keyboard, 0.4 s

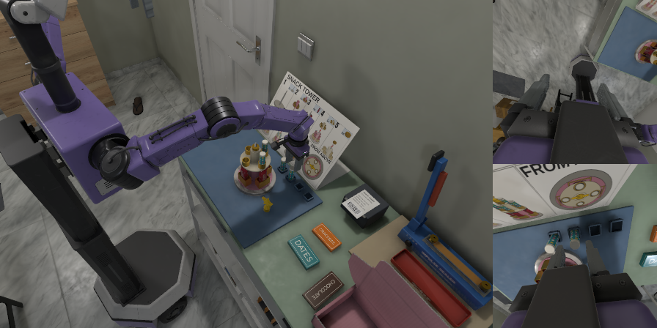R 176 947 807, 0 100 -1, 53 0 -85, 42. L -370 513 1158, 0 100 0, 67 0 -74, 94. Base. Camera 1056, 0 76 65, 100 0 0

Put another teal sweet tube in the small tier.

R> f4
